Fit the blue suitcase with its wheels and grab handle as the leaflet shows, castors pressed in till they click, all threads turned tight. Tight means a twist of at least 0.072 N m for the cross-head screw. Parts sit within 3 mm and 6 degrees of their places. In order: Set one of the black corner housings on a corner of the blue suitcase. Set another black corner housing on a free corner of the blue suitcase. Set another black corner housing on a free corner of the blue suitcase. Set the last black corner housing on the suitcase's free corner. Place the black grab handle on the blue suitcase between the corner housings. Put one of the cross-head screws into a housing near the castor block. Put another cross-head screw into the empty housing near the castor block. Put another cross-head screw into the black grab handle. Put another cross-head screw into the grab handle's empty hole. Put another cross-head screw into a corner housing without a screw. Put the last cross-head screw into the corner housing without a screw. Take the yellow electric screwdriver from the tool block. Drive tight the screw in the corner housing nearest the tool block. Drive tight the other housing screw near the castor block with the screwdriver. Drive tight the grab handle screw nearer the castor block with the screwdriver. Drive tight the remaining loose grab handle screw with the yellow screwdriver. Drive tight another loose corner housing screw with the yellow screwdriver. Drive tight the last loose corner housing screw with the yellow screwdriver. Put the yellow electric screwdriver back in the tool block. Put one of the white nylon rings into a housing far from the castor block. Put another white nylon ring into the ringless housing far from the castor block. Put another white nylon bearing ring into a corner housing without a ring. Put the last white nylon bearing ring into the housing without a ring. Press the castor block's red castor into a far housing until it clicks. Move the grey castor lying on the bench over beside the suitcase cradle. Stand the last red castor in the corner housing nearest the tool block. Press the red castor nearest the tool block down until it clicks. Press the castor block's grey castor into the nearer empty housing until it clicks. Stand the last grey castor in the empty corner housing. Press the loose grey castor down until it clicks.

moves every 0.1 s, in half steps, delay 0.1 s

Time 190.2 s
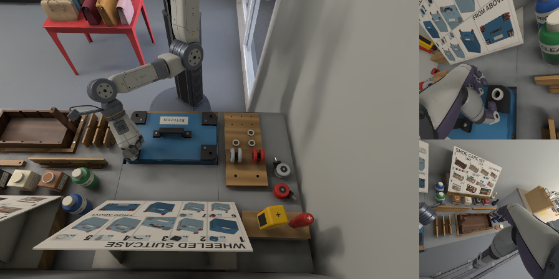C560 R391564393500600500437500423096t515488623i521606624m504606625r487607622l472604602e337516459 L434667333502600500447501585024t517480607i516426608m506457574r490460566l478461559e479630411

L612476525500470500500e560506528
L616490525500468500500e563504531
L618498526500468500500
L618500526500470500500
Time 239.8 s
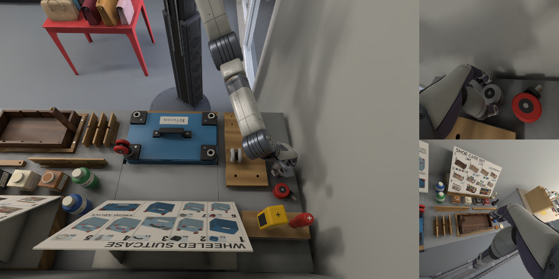C560 R391564393500600500437500423096t515488623i521606624m504606625r487607622l472604602e337516459 L564675317513596477414500449036t515481624i524431625m506430625r490460566l478461560e513614394

Lt501482496l501500497
Lt501484497r500500497l501500497
Li499509498r500500497
Ll500500498
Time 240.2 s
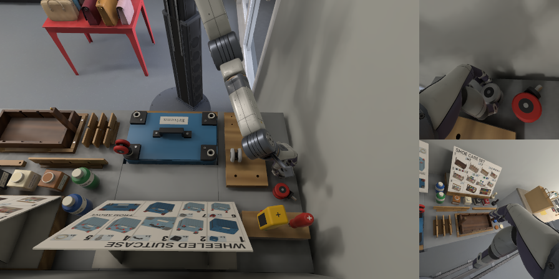C560 R391564393500600500437500423096t515488623i521606624m504606625r487607622l472604602e337516459 L564675317513596477414500449033t515478624i524430625m507430625r490460562l479461556e513614394

Lr500500497l500500498
L500500500
L501488498r500499497l500499498
L498472499500504500500
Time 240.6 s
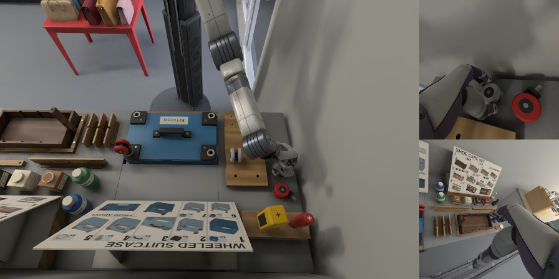C560 R391564393500600500437500423096t515488623i521606624m504606625r487607622l472604602e337516459 L564674317513596477414500449033t515478624i524430625m507430625r490460559l479461554e513614394

L479450497500522500500
L455434497500542500500t502485497r499499498l500499498e521528560
L435420497500556500500t502483496i499510497m499508498e528526568
L425416496500564500500t502482496e530518564
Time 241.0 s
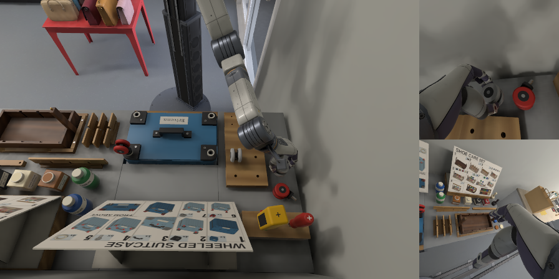C560 R391564393500600500437500423096t515488623i521606624m504606625r487607622l472604602e337516459 L558664316509596475406500467032t515478624i524430625m507432624r490459557l479459552e515617401

L415426494500568500500r500498499l500499499e527512556
L407446492502570501500e523508546
L397468490501570503500e518506537
L390482489499568502500e515502529
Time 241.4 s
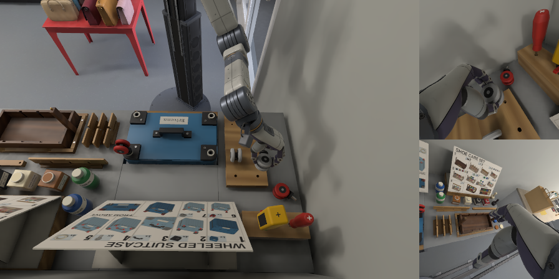C560 R391564393500600500437500423096t515488623i521606624m504606625r487607622l472604602e337516459 L540650315497597474401500514032t515478624i524430625m506432624r490457556l478458551e521620412

L386498489499568502500e513500524
L386512489500568500500e512498517
L389528488500568500500
L391540487499570502500
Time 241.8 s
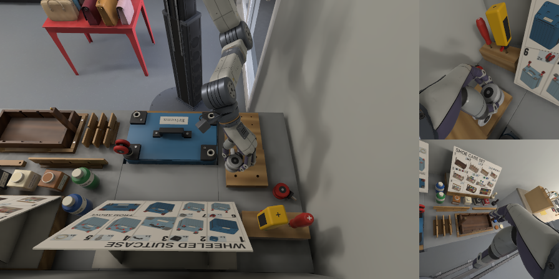C560 R391564393500600500437500423096t515488623i521606624m504606625r487607622l472604602e337516459 L516650313485597479419500559032t515478624i524430625m506432624r490457556l478458551e524620418

L394552486499570502500
L400560487499568502500
L402566488499566502500
L404566489499566502500
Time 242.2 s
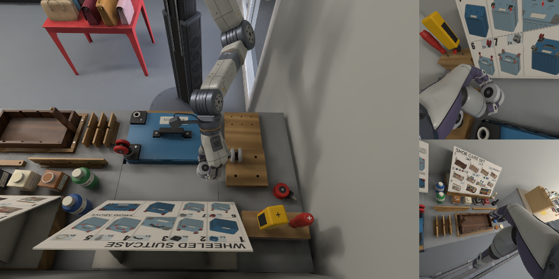C560 R391564393500600500437500423096t515488623i521606624m504606625r487607622l472604602e337516459 L494661312477597489456500590032t515478624i524430625m506432624r490457556l478458551e525619418

L417556488499556502500
L439544489499542502500
L466534493499524502500
L488526497
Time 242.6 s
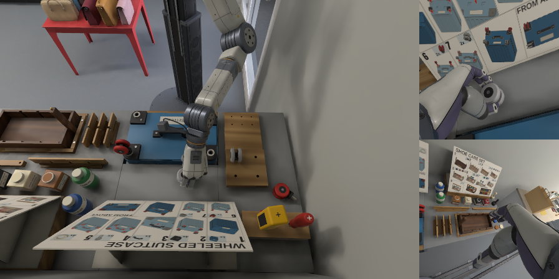C560 R391564393500600500437500423096t515488623i521606624m504606625r487607622l472604602e337516459 L479672310474597498491500600032t515478624i524430625m506432624r490457556l478458551e525617411

L500514500500502500500
hold
hold
hold
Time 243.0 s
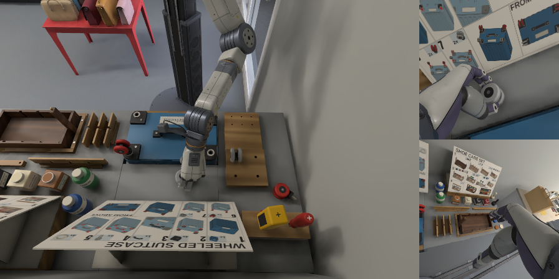C560 R391564393500600500437500423096t515488623i521606624m504606625r487607622l472604602e337516459 L478674310474596498493500600032t515478624i524430625m506432624r490457556l478458551e524617410

Lt501487498i499508499m500505499
Lt500495500i500503500m500502500
Lt500501500i500499500m500499500
Lt500503500i500497500m500497500
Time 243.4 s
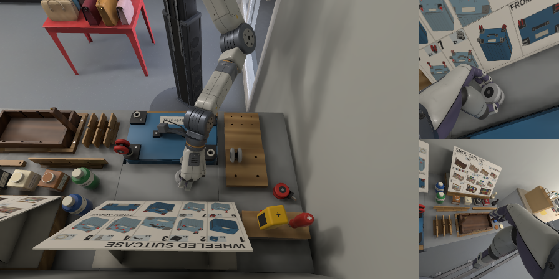C560 R391564393500600500437500423096t515488623i521606624m504606625r487607622l472604602e337516459 L478674310474596498493500600033t516479624i524429626m506432624r490457556l478458551e524617410

Lt500505499i500495499m500494500
Lt499514500i500485500m500482501r500502504l500502504
Li500487500m500484501r500501504l500501503
Lt500508500i500491500m500489500r500502507l501502506
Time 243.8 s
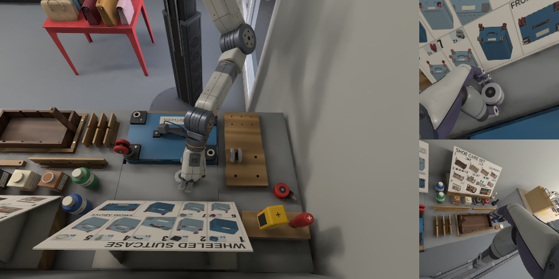C560 R391564393500600500437500423096t515488623i521606624m504606625r487607622l472604602e337516459 L478675310474597498493500600045t515484624i524423625m506425625r490457556l478459551e524617410

Lt500502500m500497500r500500504l501501502
Lr500500504l500500502
Lr500500502l500500502
Lr500500502
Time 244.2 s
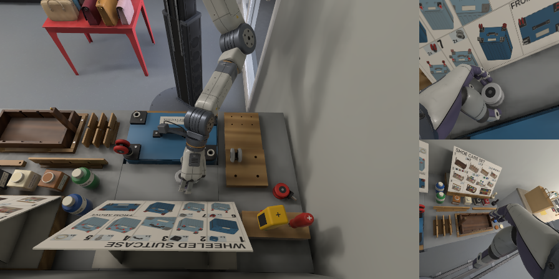C560 R391564393500600500437500423096t515488623i521606624m504606625r487607622l472604602e337516459 L478675310474597498493500600063t515492624i524414625m506414625r490459563l478460556e524617410

Lr500500502
Lr500500502l500500502
Lr500501501
Lr500501501
L500486500t500502500i500498500m500498500l501500501
L500462500
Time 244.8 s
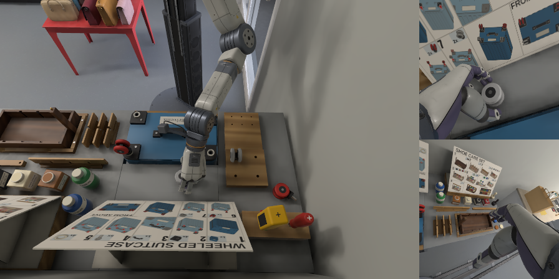C560 R391564393500600500437500423096t515488623i521606624m504606625r487607622l472604602e337516459 L478674310474597498493500600063t515492624i524414625m506414625r490460566l478460559e524617410

L517446497500504491500
L550448492500514476500e548452476
L584458486501522461500
L607474483499526453500
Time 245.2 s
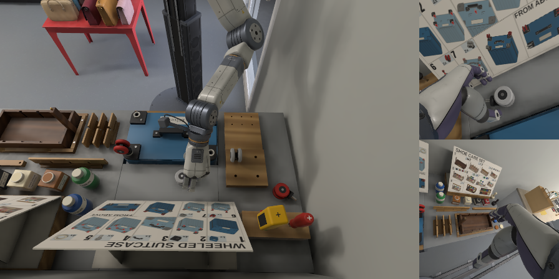C560 R391564393500600500437500423096t515488623i521606624m504606625r487607622l472604602e337516459 L485665309485599499499501600067t515494624i524412625m506412625r490460566l479461560e530612408

L617488486498526451500
L619496486495528449500
L619500485492528450500
L619502486490526451500
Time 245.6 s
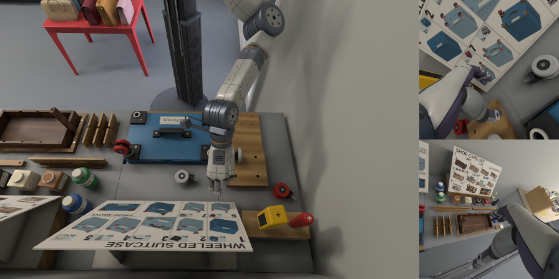C560 R391564393500600500437500423096t515488623i521606624m504606625r487607622l472604602e337516459 L510662306520598496519500598067t515494624i524412625m506412625r490460566l479461560e541599404

L621502485487526452500
L620504487484528453500
L620506487482528452500
L622506488480528453500
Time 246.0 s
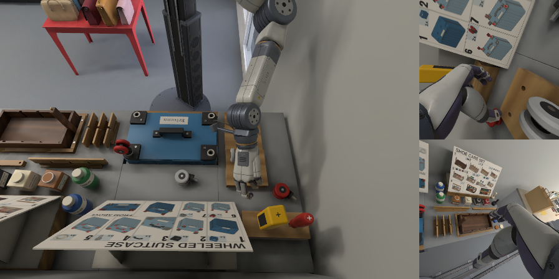C560 R391564393500600500437500423096t515488623i521606624m504606625r487607622l472604602e337516459 L537662302549585480537500593067t515494624i524412625m506412625r490460566l479460560e547591406

L611512489478524457500
L589526493479522464500
L556532497485516475500
L524520500
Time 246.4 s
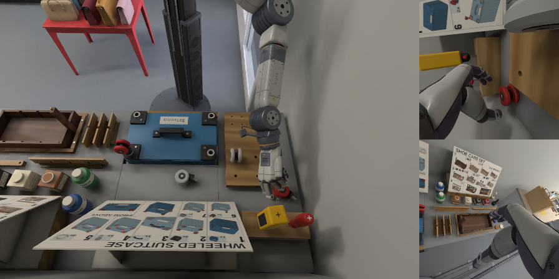C560 R391564393500600500437500423096t515488623i521606624m504606625r487607622l472604602e337516459 L557664299564566462551500586067t515494624i524412625m506412625r490460566l479460560e547595411

hold
hold
hold
hold
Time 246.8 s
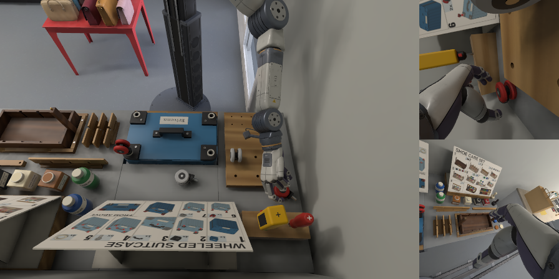C560 R391564393500600500437500423096t515488623i521606624m504606625r487607622l472604602e337516459 L560666299566562458554500584067t515494624i524412625m506412625r490460566l479460560e545599413

hold
L498512499500502500500t500495500i499502500m500502500
L497524501499502497500t501485499i499507500m500506499r500500498l500500498
L497532501t500493500i500504500m500503500r500500499l500501500
L497534501t500501500i500501500r500500501
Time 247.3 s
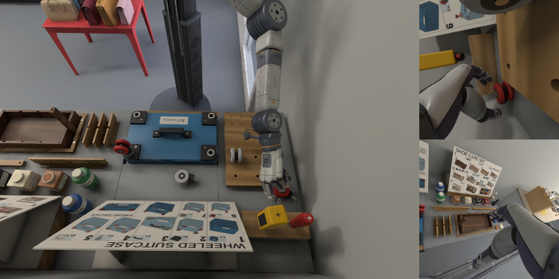C560 R391564393500600500437500423096t515488623i521606624m504606625r487607622l472604602e337516459 L559669299566561457555500584060t515489624i523415625m506414625r490460566l479460559e544600413

L500530500r500500501l500500501
L500526500
hold
L500504500
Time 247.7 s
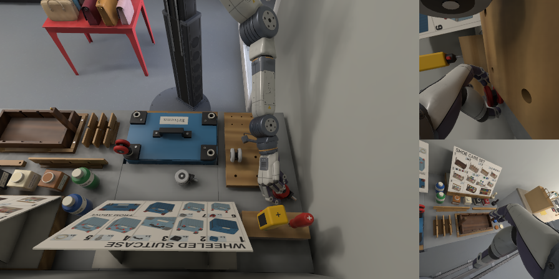C560 R391564393500600500437500423096t515488623i521606624m504606625r487607622l472604602e337516459 L559674299566561457555500584059t515489624i524416625m506416625r490460566l479461560e539606412

hold
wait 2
Lt500494500i500505500m500505500
hold
Lt500494500i500505500m500505500
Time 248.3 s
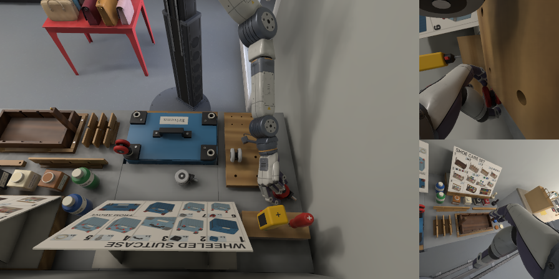C560 R391564393500600500437500423096t515488623i521606624m504606625r487607622l472604602e337516459 L559675299566561457555500584058t515490624i523416625m506416625r490460566l479461560e539606412

Lt500496500i500505500m500505500
Lt500496500i500505500m500505500
Li500505500m500505500
Lt500497500i500505500m500505500
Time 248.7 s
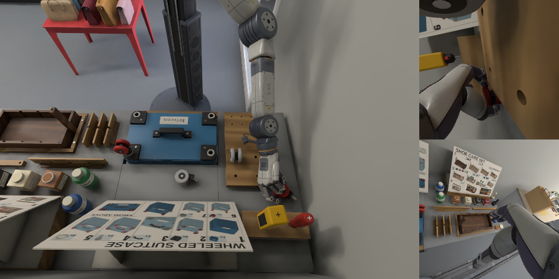C560 R391564393500600500437500423096t515488623i521606624m504606625r487607622l472604602e337516459 L559675299566561457555500584043t515482624i523424625m506424625r490460566l479461560e539606412

Lt500497500i500505500m500505500
Lt500496500i500505500m500505500
Lt500501500i500499500m500502500
Lt500493499i500503499m500502499r500500499l500500499
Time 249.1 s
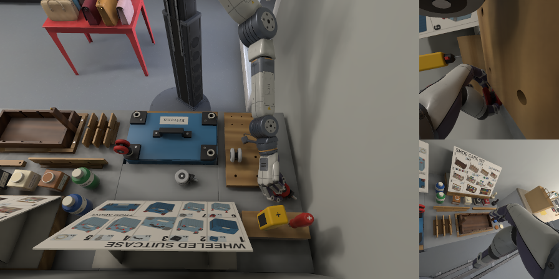C560 R391564393500600500437500423096t515488623i521606624m504606625r487607622l472604602e337516459 L559675299566561457555500584038t515482624i524428626m506429626r490460566l479461560e539606412

Lt501485498i499506499m500505498r500500497l500500497
Lt501479496i499510498m500508497l501500497
Lm500509497r500500497
Lt501481496i499512498m500511497r500500497l501499498
Lt501488498i500509499m500508498l501500498
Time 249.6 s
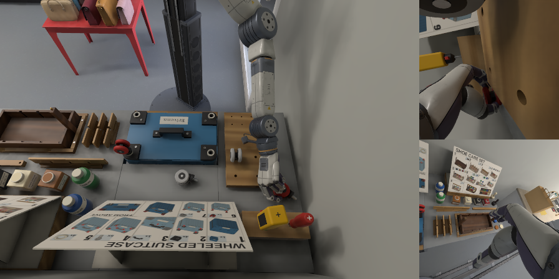C560 R391564393500600500437500423096t515488623i521606624m504606625r487607622l472604602e337516459 L559675299566561457555500584035t515478624i523428625m506428625r490460563l479461557e539606412

Lm499508498r500500497l500500498
Lr500500497l500500498
L500494500i499508498l500500498
L500482500t502487497r500499497l500499498
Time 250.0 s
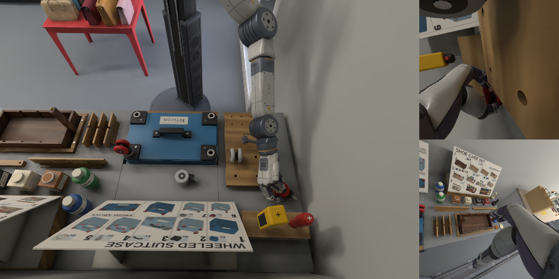C560 R391564393500600500437500423096t515488623i521606624m504606625r487607622l472604602e337516459 L559675299566561457555500584035t515479624i524429626m506429626r490460559l479460554e539606412

L500452500
L502420501
L497392501501500503500t501485497m500508497r499499499l500499499
L489378504505496509500t501483497i499509498m500509497
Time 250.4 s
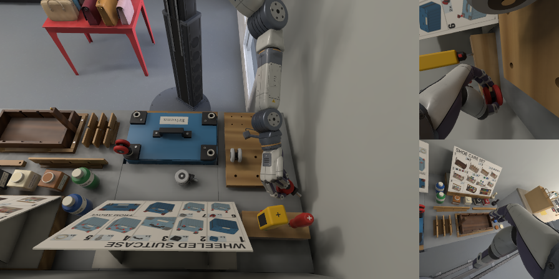C560 R391564393500600500437500423096t515488623i521606624m504606625r487607622l472604602e337516459 L560664299566561457555500584035t515479624i523429625m506429626r490459557l479459552e545599414

L468386512515488520500t502481496i499510498m500510497r499499499l500499499
L442412522529478538500t502480496r500499499
L422448530536472550500e515434478
L416474534538470557500t502481496m499511496r500499499e498500495
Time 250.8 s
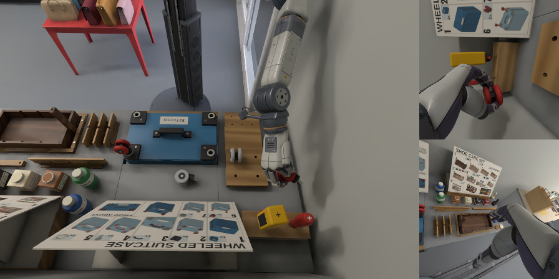C560 R391564393500600500437500423096t515488623i521606624m504606625r487607622l472604602e337516459 L551644303557577472546498589034t515478624i523429626m507429626r490458556l478458551e557575411

L419488537535470562500e492532503
L422494536532470563500e491526500
L423496537530468564500
L423498537525468565500
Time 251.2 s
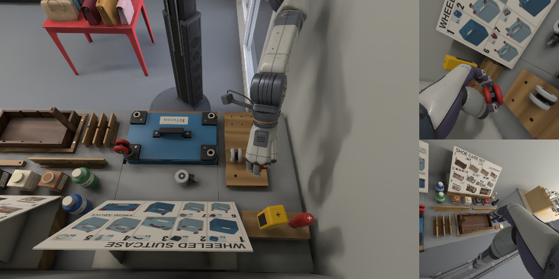C560 R391564393500600500437500423096t515488623i521606624m504606625r487607622l472604602e337516459 L533642312521598502529491595034t515478624i523429626m507429626r490457556l478458551e556577410

L425500538523468566500
L424500540520470566500
L426506541516470567500e489554539
L425516543513470568500e484564550
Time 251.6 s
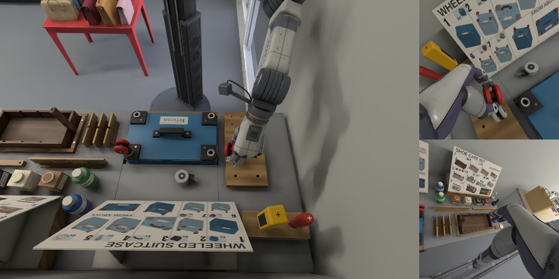C560 R391564393500600500437500423096t515488623i521606624m504606625r487607622l472604602e337516459 L515642321473595517513486598034t515478624i523429626m507429626r490457556l478458551e554584414

L437536537512474556500
L458556525506482536500
L479560512502492519500
L494542504
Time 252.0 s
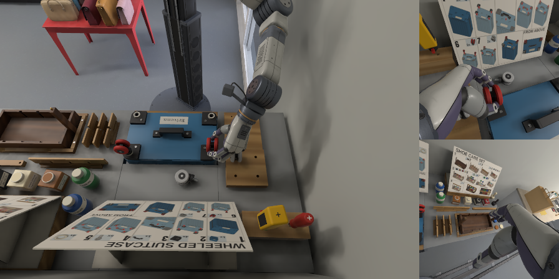C560 R391564393500600500437500423096t515488623i521606624m504606625r487607622l472604602e337516459 L503650328441579516502482598034t515478624i523429626m507429626r490457556l478458551e550597423

L500520500
Lt501488498i500508498m499509497r500499500
L500502500
L500500500t501487497
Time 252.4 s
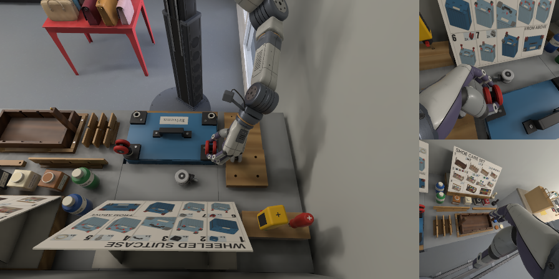C560 R391564393500600500437500423096t515488623i521606624m504606625r487607622l472604602e337516459 L502654328439578516503482598035t515479624i524429625m506429626r490457556l478458551e548600424

Lt502484496i499509498m499510496
Lt502482496i499510498m499511496
Lt502481496
hold
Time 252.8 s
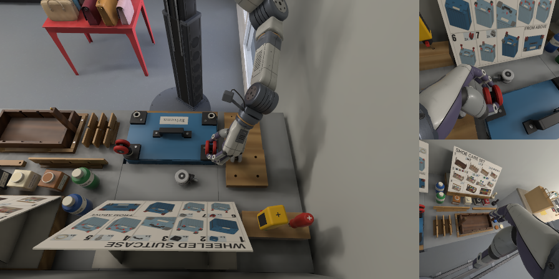C560 R391564393500600500437500423096t515488623i521606624m504606625r487607622l472604602e337516459 L502654328439578516503482598035t515479624i523429625m506429625r490457556l478458551e548600424

Lm500511496
hold
L502498501
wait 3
L495504502497496501500
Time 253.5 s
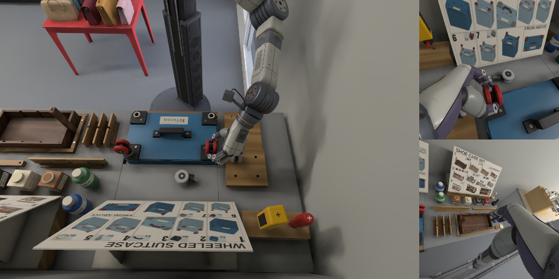C560 R391564393500600500437500423096t515488623i521606624m504606625r487607622l472604602e337516459 L503654328440578516503482598034t515479624i523429625m506429625r490457556l478458551e548600424

L492508503496492500500
L495512502496494500500
L498512499
L500512500
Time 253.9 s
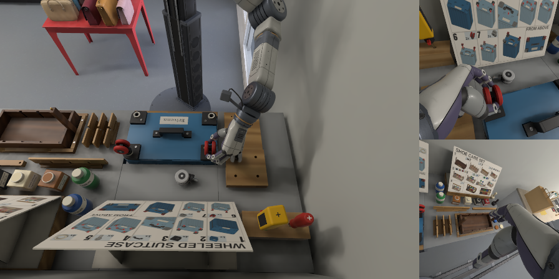C560 R391564393500600500437500423096t515488623i521606624m504606625r487607622l472604602e337516459 L502656328439578512499484599034t515479624i523429625m506429625r490457556l478458551e547602426

L500510500
hold
hold
hold
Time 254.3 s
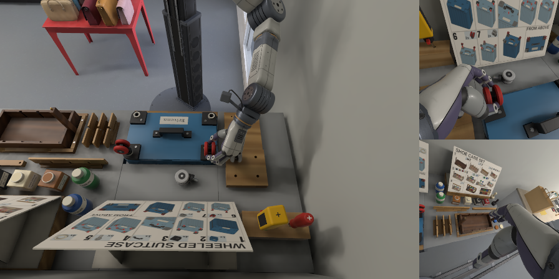C560 R391564393500600500437500423096t515488623i521606624m504606625r487607622l472604602e337516459 L502656328439578511499485599034t516479624i524429625m506430625r490457556l478458551e547602426

L501500503
L501490503
L501484503
L502480501
L502490501
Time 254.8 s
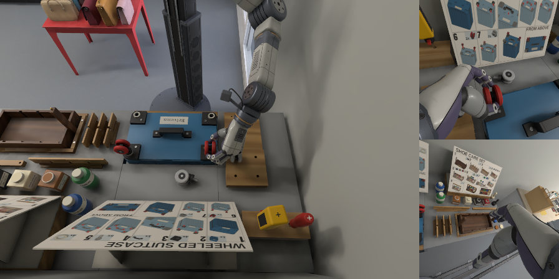C560 R391564393500600500437500423096t515488623i521606624m504606625r487607622l472604602e337516459 L502655328439578512499484599034t515479624i523429625m506429625r490457556l478458551e548602426

L500502500
L500508500
hold
hold
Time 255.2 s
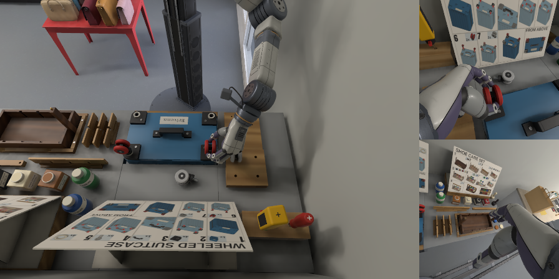C560 R391564393500600500437500423096t515488623i521606624m504606625r487607622l472604602e337516459 L502654328439578512499485599034t515479624i523429625m506429625r490457556l478458551e548601427

hold
L500500500
L499502497
L499508497
L499512497
